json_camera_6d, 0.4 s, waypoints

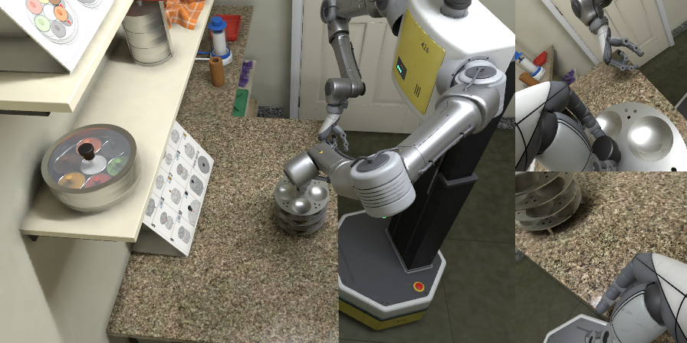R 308 -75 1650, 56 79 25, -83 51 23, 13, tips 15 30 134, 16 72 136, 7 47 80, -11 44 71. L 141 45 1397, 3 64 77, -6 77 -64, 15, tips 15 -29 134, 16 -72 135, 7 -49 67, -11 -47 60. Base. Camera 2141, -4 -64 -77
{"right": {"position": [0.308, -0.075, 1.650], "rotation": [-0.051, 0.337, -0.940, -0.829, 0.511, 0.228], "gripper": 0.013, "thumb": [0.015, 0.030, 0.134], "index": [0.016, 0.072, 0.136], "middle": [0.007, 0.047, 0.080], "ring": [-0.011, 0.044, 0.071]}, "left": {"position": [0.141, 0.045, 1.397], "rotation": [0.998, 0.028, -0.058, -0.059, 0.766, -0.640], "gripper": 0.015, "thumb": [0.015, -0.029, 0.134], "index": [0.016, -0.072, 0.135], "middle": [0.007, -0.049, 0.067], "ring": [-0.011, -0.047, 0.060]}, "base": [0.000, 0.000, 0.000]}

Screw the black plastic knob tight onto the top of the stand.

{"right": {"position": [0.308, -0.073, 1.648], "rotation": [-0.051, 0.338, -0.940, -0.828, 0.511, 0.229], "gripper": 0.013, "thumb": [0.015, 0.030, 0.134], "index": [0.016, 0.071, 0.136], "middle": [0.007, 0.047, 0.080], "ring": [-0.011, 0.044, 0.072]}, "left": {"position": [0.141, 0.048, 1.397], "rotation": [0.756, 0.485, -0.439, -0.653, 0.595, -0.468], "gripper": 0.000, "thumb": [0.017, -0.054, 0.126], "index": [0.020, -0.048, 0.127], "middle": [0.007, -0.048, 0.068], "ring": [-0.011, -0.046, 0.061]}, "base": [0.000, 0.000, 0.000]}
